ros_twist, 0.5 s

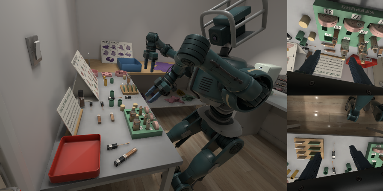R 309 -330 1031, 0 0 -100, -34 94 0, 68. L 370 -49 949, 67 0 -75, 0 100 0, 68. Base. Camera 605 639 1305, -25 -87 -43, -97 23 11

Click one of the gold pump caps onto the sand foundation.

right_twist: {linear: {x: 0.000, y: 0.000, z: 0.000}, angular: {x: 0.00, y: 0.00, z: 0.00}}
right_gripper: {position: 0.068}
left_twist: {linear: {x: 0.001, y: -0.001, z: 0.000}, angular: {x: 0.00, y: 0.00, z: 0.00}}
left_gripper: {position: 0.068}
cmd_vel: {linear: {x: 0.122, y: -0.067}, angular: {z: -0.382}}
